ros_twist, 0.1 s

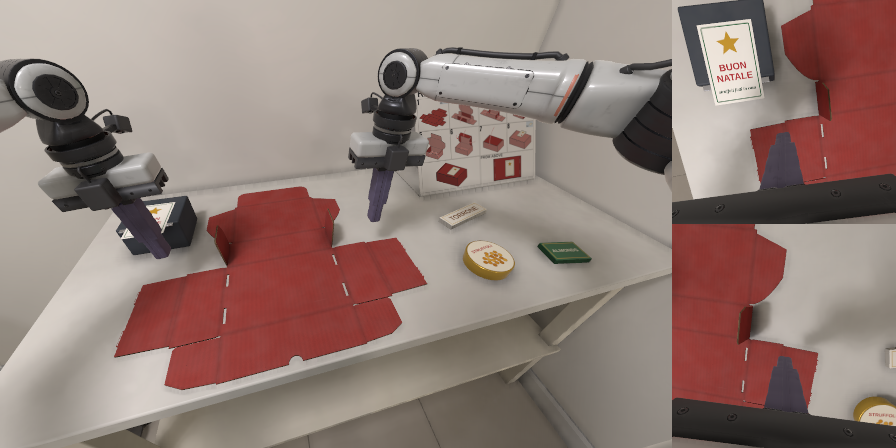R 541 -220 92, 1 8 -100, -2 -100 -8, 0. L 550 189 91, 1 -7 -100, -2 -100 7, 0. Base. Head -16 39. Camera 152 -24 411, 75 -22 -63, -28 -96 0

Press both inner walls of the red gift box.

right_twist: {linear: {x: -0.131, y: -0.183, z: -0.102}, angular: {x: -0.22, y: 0.00, z: 0.00}}
right_gripper: {position: 0.000}
left_twist: {linear: {x: -0.126, y: 0.185, z: -0.100}, angular: {x: 0.19, y: -0.01, z: 0.01}}
left_gripper: {position: 0.000}
cmd_vel: {linear: {x: 0.000, y: 0.000}, angular: {z: 0.00}}
head: {pan: 0.00, tilt: 0.00}
